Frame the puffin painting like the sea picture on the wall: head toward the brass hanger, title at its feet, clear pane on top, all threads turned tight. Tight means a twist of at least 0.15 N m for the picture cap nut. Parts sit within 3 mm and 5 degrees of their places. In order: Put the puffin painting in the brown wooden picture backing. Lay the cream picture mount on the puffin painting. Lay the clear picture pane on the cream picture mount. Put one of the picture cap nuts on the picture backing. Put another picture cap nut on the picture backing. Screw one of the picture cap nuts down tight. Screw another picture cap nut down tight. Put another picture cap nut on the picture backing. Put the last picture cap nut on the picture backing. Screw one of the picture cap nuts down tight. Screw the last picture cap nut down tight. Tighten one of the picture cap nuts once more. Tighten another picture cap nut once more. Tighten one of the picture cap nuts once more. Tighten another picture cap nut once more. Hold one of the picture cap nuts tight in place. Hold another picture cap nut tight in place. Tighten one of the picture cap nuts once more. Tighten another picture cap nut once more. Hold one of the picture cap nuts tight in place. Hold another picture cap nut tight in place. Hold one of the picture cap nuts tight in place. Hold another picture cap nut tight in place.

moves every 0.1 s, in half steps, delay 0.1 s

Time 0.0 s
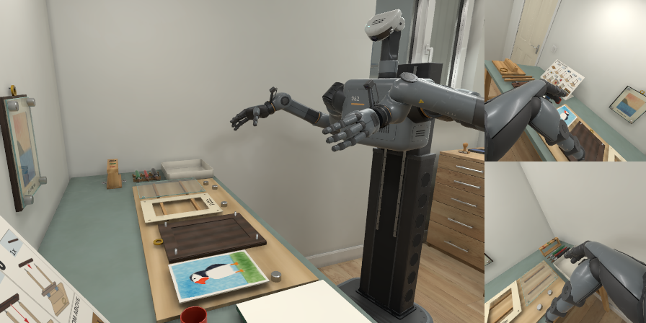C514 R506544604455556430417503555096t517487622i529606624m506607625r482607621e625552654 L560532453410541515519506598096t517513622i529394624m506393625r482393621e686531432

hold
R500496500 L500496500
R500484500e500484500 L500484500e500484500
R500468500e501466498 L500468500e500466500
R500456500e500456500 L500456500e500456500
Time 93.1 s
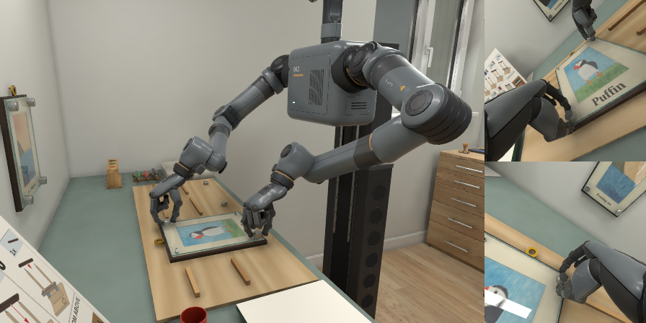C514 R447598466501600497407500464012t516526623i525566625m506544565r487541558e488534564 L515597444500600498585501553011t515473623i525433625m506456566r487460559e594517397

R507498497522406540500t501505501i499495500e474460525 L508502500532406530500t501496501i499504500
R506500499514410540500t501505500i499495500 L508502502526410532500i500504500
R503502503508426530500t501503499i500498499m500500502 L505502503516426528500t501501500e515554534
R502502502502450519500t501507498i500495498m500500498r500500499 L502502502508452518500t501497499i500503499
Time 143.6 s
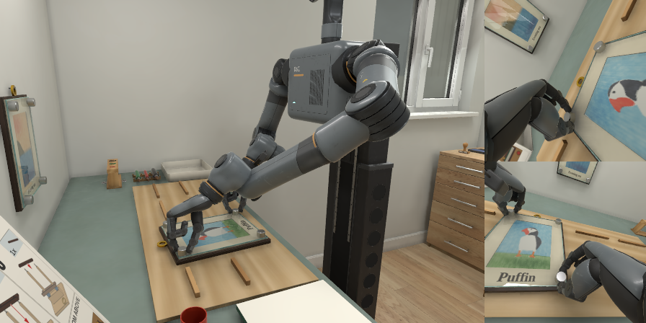C514 R498599487507594467401509504006t516531623i525563625m506544566r487541558e527557592 L467597424489594468599509492007t516472623i525439624m506456565r487459558e568515400

R500500500498508502500t501503499i500497499m500500501r500500501 L498502498498508502500t501497499i500503499m500500501r500501500
R497498497512468503500t500499500i500501500 L497500495511468496500t500501500i500500499r500501501
R493496492525436507500t500498500i500501500e428476511 L493498494526436493500t499502500i500499500
R496494491534414514500t500498500i500502500e404464508 L495496493538414496500t500502500i500499500
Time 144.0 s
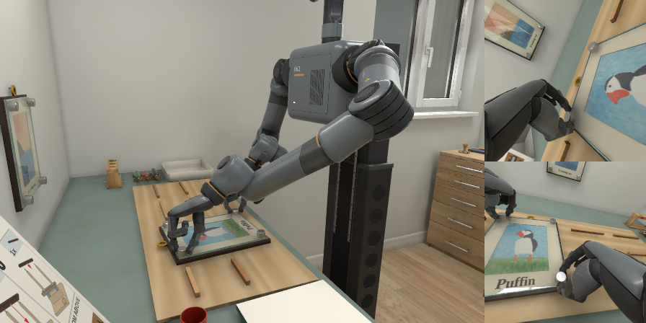C514 R498599487507595469400508501008t516529623i525565625m506544566r487541558e531558591 L467597424491595469600509496009t516473623i525437624m506456566r487459558e569514399

R498494489538406523500t500498500i500502500e403456503 L499498494545406502500t500502500i500498500
R502494490536404532500t500497500i500503500e410450499 L503500495547404510500t500503500i500497500
R506496493530402539500e420448503 L507500495543404520500t500503500i500497500m500500501
R507498495524402542500t501502501i500497500m500500509r500499508e430446509 L509500498540404525500t501496500i500502500m500500509r500500508e515542518
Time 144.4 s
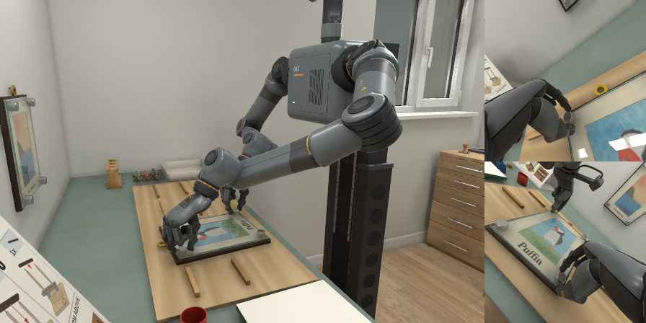C514 R497598486498600501423499436013t516526623i525567625m506544566r487541559e511549592 L467597423498600502577500564014t516476623i525435625m506456566r487459559e567521403

R509500498513406542500t501504501i499495500 L508502500532406532500t501494500e516546522
R508500502506410540500 L508502502523410534500t501494500i500504500e514552530
R505502503499426531500t501501500i500499500m500500502 L507502504516426528500t500495500i500499500r500500502e507548532
R503502503496450518500t501504498i500495498m500500499 L503502505508450518500t501497499i500503499e499532524
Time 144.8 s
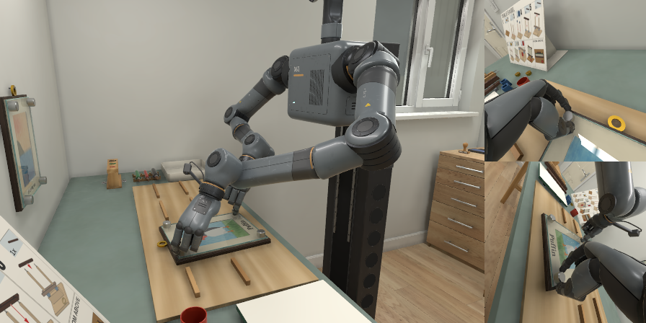C514 R498598486466594498484492402009t516529624i525565625m506544575r487540566e498537595 L468597423469594514519491598009t516472624i525436625m506456575r487460566e571531407

R502500500498490502500t501508498i499490497m500500497r500500497 L500500502500492502500t501494498i499508497m500500497r500500497
R500500500501530488500t501510497i499488496 L498500498494532489500t502493498i499511497
R498500498500564471500m500500497r500500497e529542480 L495498497487564477500m500500497r500500497
R496500499498586461500t502508498m500500497r500500497 L492498498478586469500t501492498m500500497r500500497
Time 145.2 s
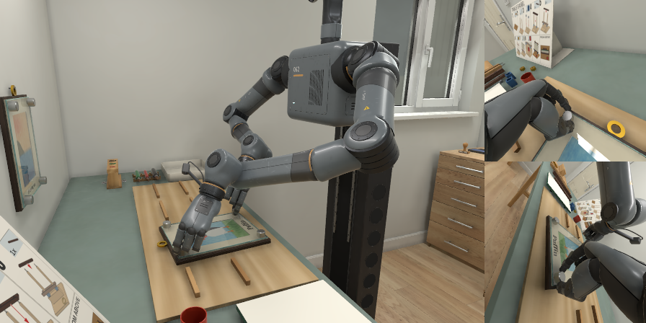C514 R498598486468595498481491402006t516531623i525564625m506544572r487541564e497535596 L468598423471595514522492597007t517470623i525437624m506456572r487460564e571533409

R493502503491594457500t503510498m500500497r500500497 L492500500470594467500m500500497r500500497e481446473
R493504505481596457500m500500497r500500497 L493502503464596470500t500491497m500500497r500500497e480450477
R494504507472598459500m500500497r500500497e575552496 L495500505458596478500t501492498i500507498m500500497r500500497
R498502510467598464500m500500497e584548498 L497500505454596486500t501490498i499508498m500500497
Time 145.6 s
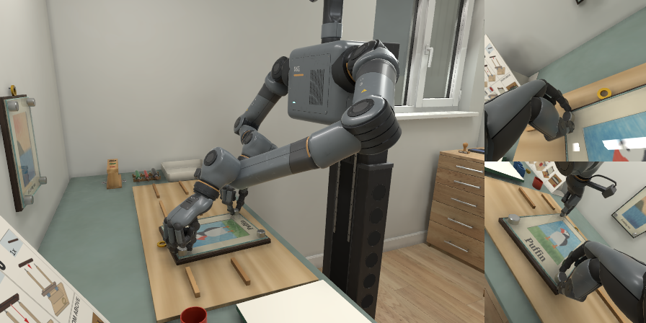C514 R498599486501600498420500439006t515531623i525563624m506544569r487541560e508547592 L467598424500600498581501559007t516471623i525438624m506456569r487460560e567522403

R500504510465596474500m500500497r500501498e595546498 L499500506454594496500i499509497m500500497r500499497
R504504509465592484500e596540492 L501502504458590503500m500500497
R505502507471576492500m500500497r500501498e578530488 L503502503470574506500
R503502505480554496500 L502502500482554506500i500507497m500499498r500499499
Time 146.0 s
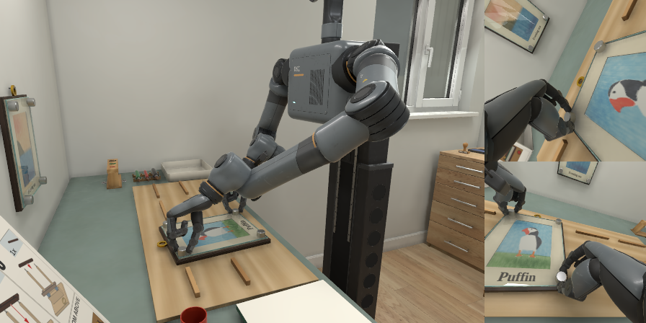C514 R498599487509595470400508497006t516531623i525564624m506544566r487541558e528557591 L467597424492595470600508500008t516472623i525439624m506456565r487459558e568515400

R502502502490528500500t503508498i499491498m500501498r500501499 L500502500491528504500t502488497
Rt503504499i500494499 L500502498498508502500
Rt503503499i500496499m500500501r500500501
Rm500500502r500500502
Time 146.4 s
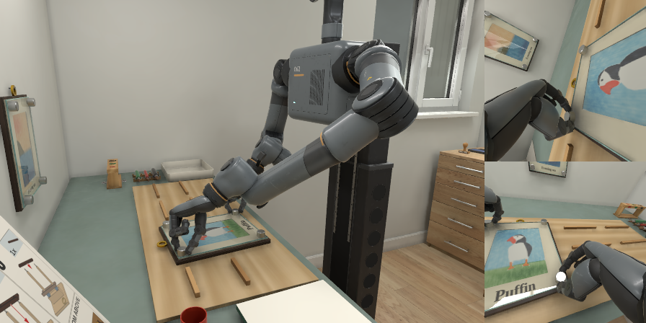C514 R499599487501592460403510522007t516530623i525563625m506545563r486542557e536559590 L467597424481592464596510474008t516471623i525438624m506455563r487458557e570513398

Rt502506499i500495499
Rt502507498i500494498
R498500498504490499500t501504499i500497499r500500499 L496500499504490499500t501495499i500505499
R497498497510472500500t500499500i500500499m500500499r500500499 L495500497511470496500t500501500i500501500
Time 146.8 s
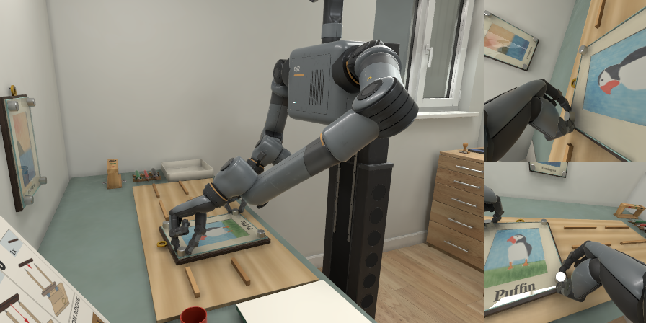C514 R499599487501592460403510521008t517530623i525563625m506545565r487542558e535559590 L467597424481592465596510474008t516471623i525438624m506455563r487458557e570513398

R495496495520446504500i500501500 L493498496521446496500i500499500
R496494491530422511500t500498500i500501500e413468512 L495498495532424495500t500501500i500498500e479518514
R496494491537410518500t500497500i500502500e401458505 L499498494539410498500t500501500i500497500
R498494491537406527500t500497500i500502500e406454500 L501498494544404505500t500502500i500497500
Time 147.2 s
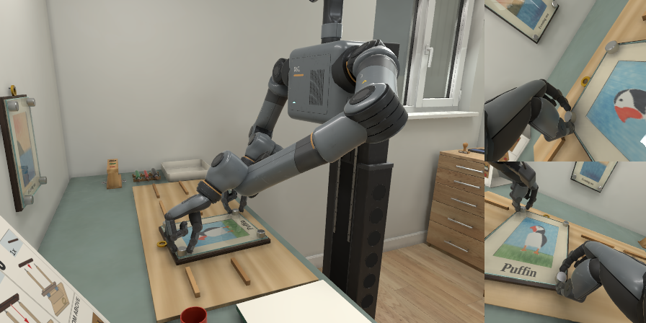C514 R498598486509598481403505476011t517528623i525566625m506545564r487542558e524555592 L467597423499598479597506522011t516473624i525436624m506455563r486458557e567516400

R504496493533404536500t500497500i500502500m500500501r500500501e416450502 L505500495546404514500t501502500i500499500
R508498493526404540500i500502500m500499505r500499504e425446506 L509500496542404522500
R509498496517404543500t500505500i499496500m500499511r500498509e437444515 L511502498537404528500t501494500i500502501m500501512r500502510
R508500500509404543500t500505500e447442525 L508502502529406535500t501494500i500502501
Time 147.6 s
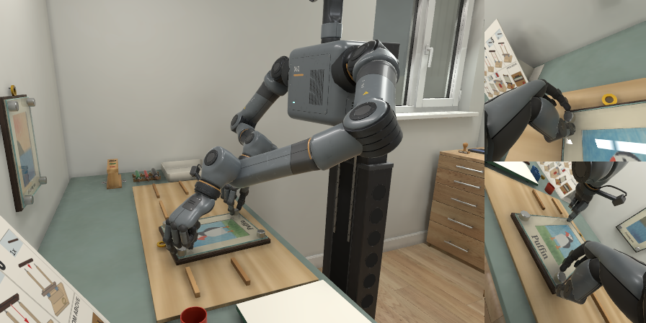C514 R498598486485599505444496417014t517525623i525568625m506544567r487542560e505545592 L468597423490599511557496582014t516475624i525434624m506455564r487458557e568524404

R505502503503418535500e460444526 L507502504520418531500i499503500
R503500503498438526500t500499500i500499500 L505502505511436523500t500499499m500500502
R503500503498470510500t501503499i500495498m500500499r500500499 Lt500495499i499507498m500500499r500500499
R502500500499512494500t501508498i499490497m500500497r500500497 L500500500497512495500t501491497i499511496m500500497r500500497
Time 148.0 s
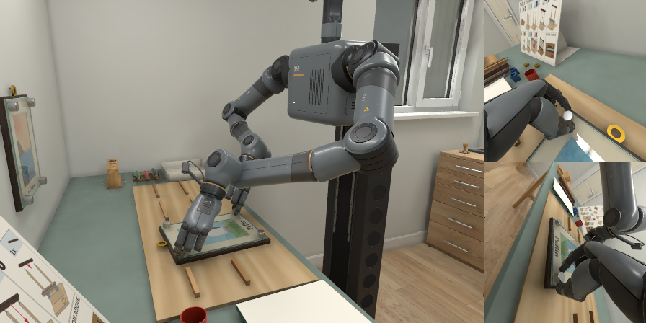C514 R498598486462592493497491400009t517529623i525566625m506544575r487540566e496533597 L468597424463592512506489599009t517471623i525435625m506456575r487460566e571534410

R498500498500550480500t501510497i499488496 L497498497490550481500t501490497i499512496m500500497
R494502499499576465500i499489497m500500497r500500497e536552475 L495500497484576472500t502489497m500500497r500500497e491450467
R494502501493590458500t502509498m500500497r500500497 L492500498474590468500m500500497r500500497
R493504505485596456500t502505499i499493498m500500497e559558482 L491500502466596468500m500500497
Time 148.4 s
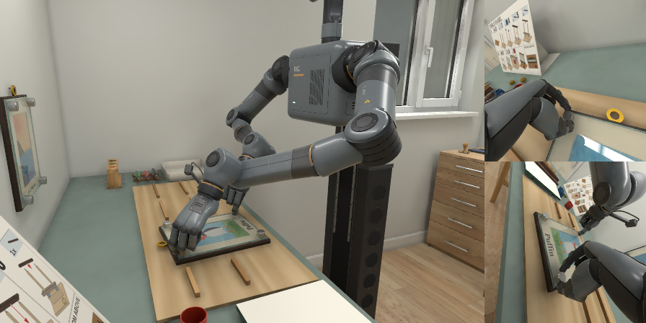C514 R498598486480598504456494410006t516531623i525564624m506544571r487540563e500539594 L468598423483598514545495589007t517470623i525437624m506456571r487460563e570529406

R494504507478598458500t503507499m500500497r500500497 L493500505459598473500m500500497r500500497
R496504509471598463500t503508498i499491497m500500497e580550497 L495500505455598482500e489458483
R500504510464596470500t503509498i499490497m500500497r500501497e588546501 L499500504453596490500t500489497m500500497r500499497
R504504509462594479500m500500497e597542497 L502500500455596498500
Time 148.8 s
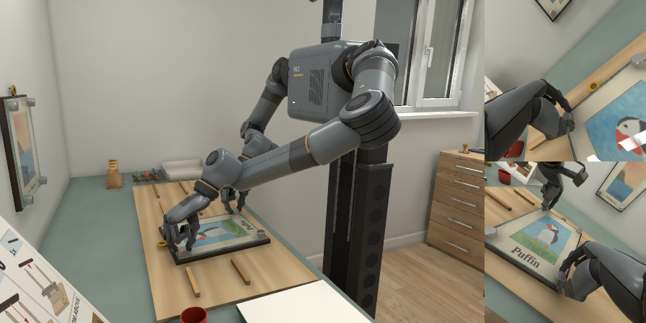C514 R498599487509599487407504464006t516531623i525564624m506544567r487540560e515551592 L467597425501599485594505535006t518470623i525439624m506456568r487460559e566519402

R505504505468584487500i499489497m500500497r500501498e590536489 L503502497464584505500
R506502501475564494500t502508498r500501498 L501502494476564507500t499489497i500505499m500500497r500499499
R504502499486540499500t500504499m500501498 L500502498487542505500i500504499r500499499
R502500500494518501500i500497500r500501499 L500500498i500504499m500499498r500499499
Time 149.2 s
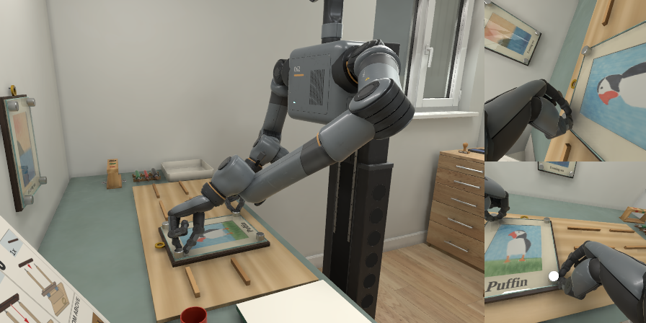C514 R499599487503592462402511518000t518539621i524554622m506544564r487542557e533559591 L467597424483592465597510479000t517463621i524443623m506456565r487458557e569514399

Rt500502500i500498500 L498500498500504502500i500505498r500499499
Rt499492503i501508503m500499512r500498510 Li500504499
Ri501508503 Lt501496500
Rm500500509 Lt500497500i500501500
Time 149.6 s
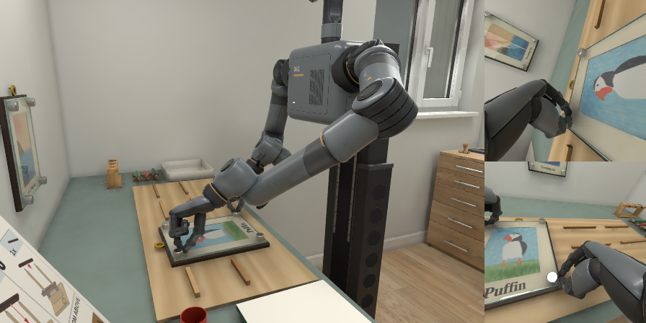C514 R499599487501592460403511522000t517537622i524557623m506543569r487541561e536560589 L467598424481592465596510474000t517462621i524447622m506455563r486457556e570513398

Rr500500503 L500500500500500500500
Lt500496499i500502500
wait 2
Lt500496499i500502499
Lt500497500i500501500
R500498500 L498498498t500500501i500498501m500500501r500500501
R500494500 L498494498t500501500i500497501m500501502r500501502
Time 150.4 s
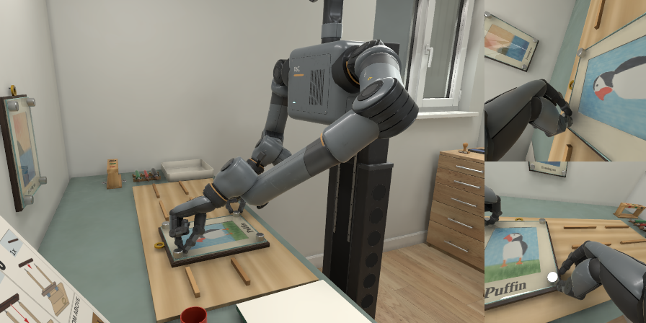C514 R499599487501592460403510522004t517532624i525561625m506544575r487540567e536560589 L467597425481592465596510474000t517461622i524448622m506455563r486457556e570513398

R500488500 L498490500t500501500i501496501m500501504r500501503
R500484500 L498484500t499502500m500501504r500501504
R500484500 L498482500t499501500m500500504r500501504
R500486500 L500486500t499505501i500496501m500501507r500502507
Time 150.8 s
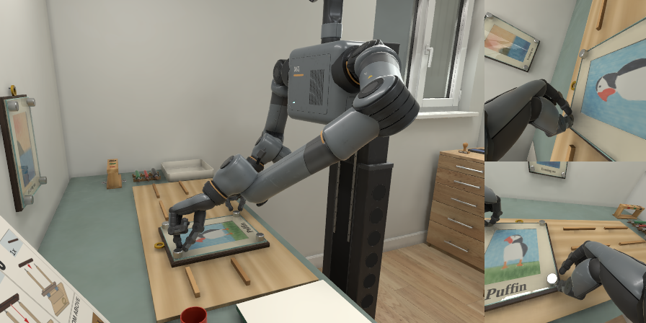C514 R499597487501592460403510522004t517532624i525561625m506544575r487540567e536560589 L467596424481592465596510474000t517463623i524444624m506456566r487458559e571512398

R500488500t500494500i500506500 L502488500t500510501i501491501m500500506r500501505
R500490500t500488500i501512500 L502490500t500514501i501486501m500500505r500500504
R500494500 Lt500513500i501487500
R500500500 Li501492500r500500501
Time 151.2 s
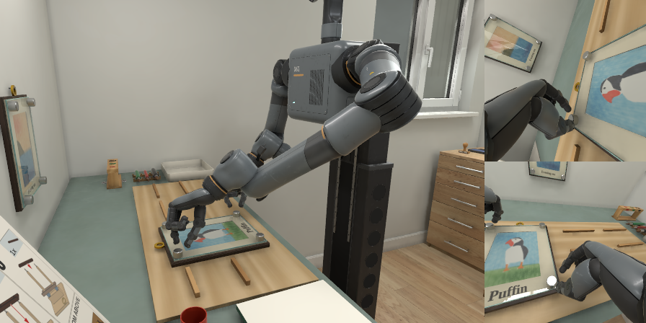C514 R499594487501592460403510522011t517527624i525566625m506544575r487540567e536560589 L467592424481592465596510474010t517472624i525435625m506456574r487460566e571510397

L500502502
hold
Rt500499500
hold
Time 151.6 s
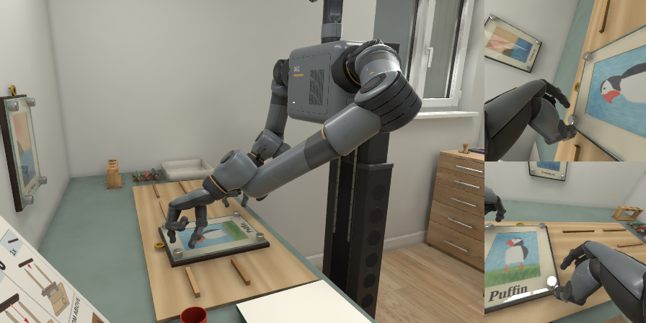C514 R499594487501592460403510522022t517520624i526573625m506544575r487540567e536560589 L467593424481592465596510474022t516480623i526427625m506456575r487460567e571510397

hold
R500496500 L500496500t500501500i500499500
R500492498502496500500t500494500i500506500 L498492498502496500500t500507500i500493500
R500490490513468507500t500488500i501512500 L495490495515472499500t500512500i501488500
R502492482525440516500t500486500i501514500e432482504 L492492492529446500500t500514500i501487500
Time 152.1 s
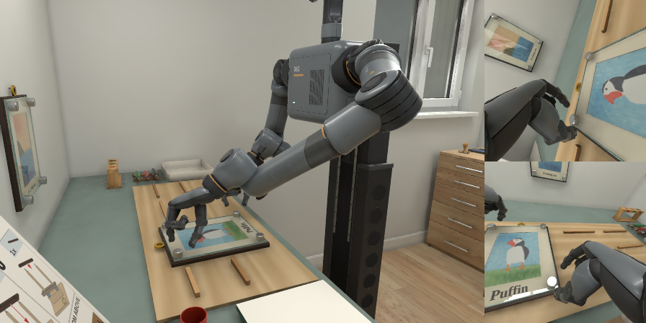C514 R499593487502592462402509517026t517517624i526576625m506544575r487540567e536560589 L467591424482592466597511478027t516484624i526423625m506456575r487460567e571510397

R501490478531428519500e416476500 L490494490533434499500
R503490478531426519500e419472495 L490496488535432499500
R505490477533424519500e421468489 L492494488535430499500e486512509
R505492479531428519500e426466484 L495492487533434499500
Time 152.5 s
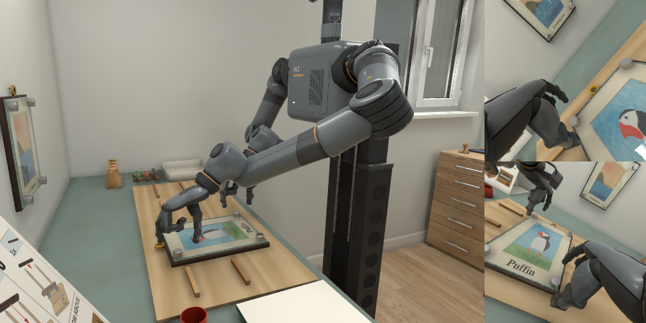C514 R499591483503599486407498464044t516505624i527588625m506544575r487540567e520555589 L465591422495599487595509530044t516495624i527413625m506456575r487460567e569514399

R503494486518454510500 L495494493521460498500
L500500498506486499500
R502500500500498500500
hold
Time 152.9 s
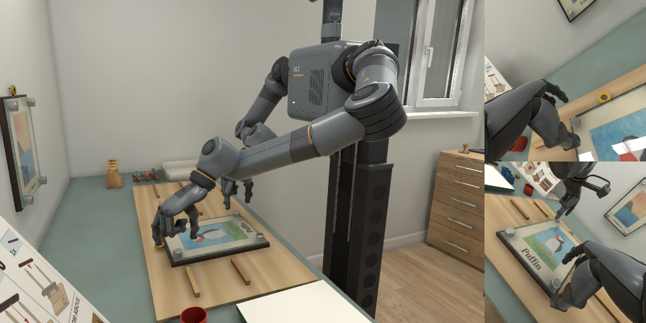C514 R499591481498600498420498440044t516505624i527588625m506544575r487540567e509550586 L465590421498600499584502554045t516496623i527413625m506456575r487460567e567515400

L500500500
hold
Li500499500
Lt500504501i501494501m500499512
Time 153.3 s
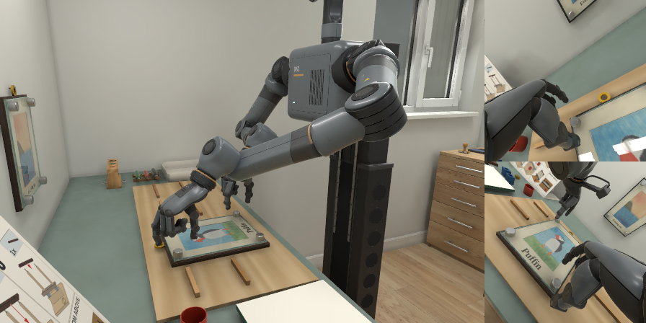C514 R500591481498600498420497440044t516505624i527588625m506544575r487540567e510550586 L465590421498600499585503553045t516496623i527413625m506456575r487460567e567515400

Lt500510500i501488500m500489531
Lt501514499i501487500m500461546
Lt501513498i501488498m500440536
Lm500455517
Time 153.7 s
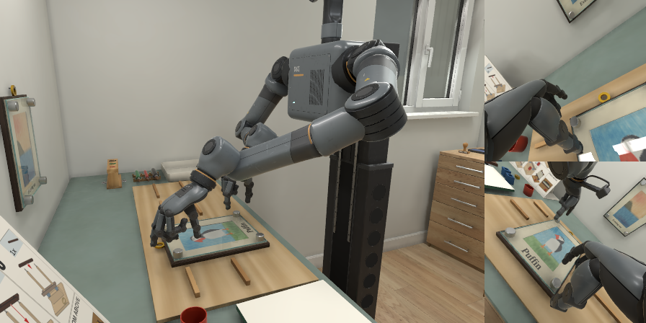C514 R500591481498600498420497440044t516505624i527588625m506544575r487540567e510550586 L465590421498600499585503553074t517508623i529399625m506434617r487460567e567515400

Lm500474501
Lm500489499
hold
hold
